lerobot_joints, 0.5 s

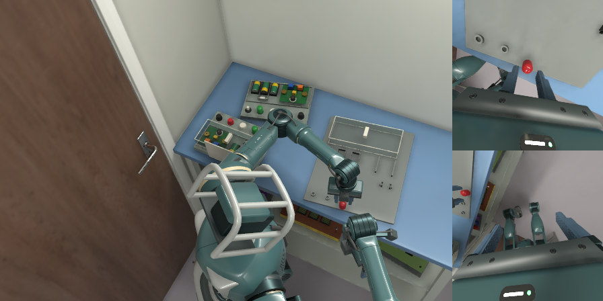R joints 117 38 -87 119 -62 97 -97, 334 -113 1102, 0 0 -100, 0 -100 0, 110. L joints 77 40 -80 110 -99 95 -51, 421 142 910, 0 0 -100, 87 -49 0, 36. Torso joints 373. Base. Camera 32 -532 2477, 3 55 -84, 95 -28 -15
{"right_j1.pos": 116.6, "right_j2.pos": 38.3, "right_j3.pos": -86.7, "right_j4.pos": 118.5, "right_j5.pos": -62.0, "right_j6.pos": 96.8, "right_j7.pos": -97.3, "right_grip.pos": 100, "left_j1.pos": 76.8, "left_j2.pos": 40.0, "left_j3.pos": -79.6, "left_j4.pos": 110.0, "left_j5.pos": -98.8, "left_j6.pos": 95.3, "left_j7.pos": -50.7, "left_grip.pos": 33, "t1.pos": 373.4, "forward.pos": 0.0, "left.pos": 0.0, "turn_left.pos": 0.0}

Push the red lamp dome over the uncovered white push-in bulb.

{"right_j1.pos": 116.6, "right_j2.pos": 38.3, "right_j3.pos": -86.7, "right_j4.pos": 118.5, "right_j5.pos": -62.0, "right_j6.pos": 96.8, "right_j7.pos": -97.3, "right_grip.pos": 100, "left_j1.pos": 73.7, "left_j2.pos": 39.9, "left_j3.pos": -81.6, "left_j4.pos": 109.2, "left_j5.pos": -102.4, "left_j6.pos": 92.1, "left_j7.pos": -51.3, "left_grip.pos": 33, "t1.pos": 373.5, "forward.pos": 0.0, "left.pos": -0.1, "turn_left.pos": 0.0}
